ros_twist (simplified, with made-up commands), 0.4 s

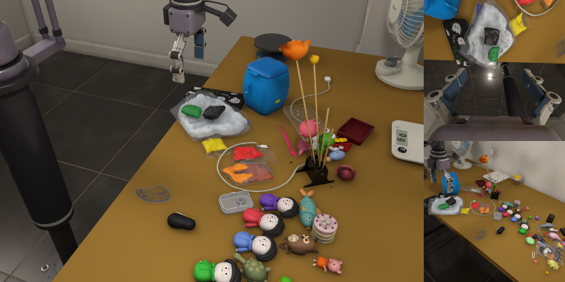R 394 157 146, -1 0 -100, 1 -100 0, 106. Camera 706 -528 546, -28 73 -63, 94 35 0

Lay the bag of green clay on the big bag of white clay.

finished: true
